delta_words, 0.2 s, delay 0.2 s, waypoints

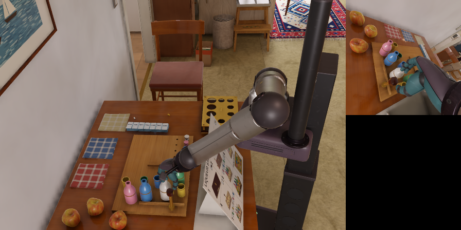R -83 1038 925, 0 100 0, -65 0 76, 44, tips 15 17 125, 23 76 125, 7 76 125, -10 40 66, -22 39 60. Base. Camera 1200, -4 61 79, 100 7 0

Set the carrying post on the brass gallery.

R left 1 down 8 near 14 cw 2 close 1t500500500i500501500m500500501r500500500l500500500 B500500500
